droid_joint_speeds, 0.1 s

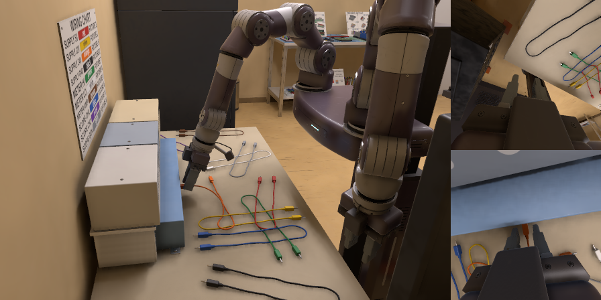R joints -24 43 39 77 -77 8 100, 501 -24 851, 35 0 -94, 0 -100 0, 30. L joints 61 20 34 104 -1 34 -37, 201 446 956, -10 -18 -98, 41 -90 12, 32. Torso joints 777. Base. Camera 551 933 1415, -15 -89 -43, -99 16 1

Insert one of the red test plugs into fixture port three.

[0.00, 0.00, 0.00, 0.00, 0.00, 0.00, 0.00, 0.68, 0.00, 0.00, 0.00, 0.00, 0.00, 0.00, 0.00, 0.66, 0.000, 0.000, 0.000, 0.00]
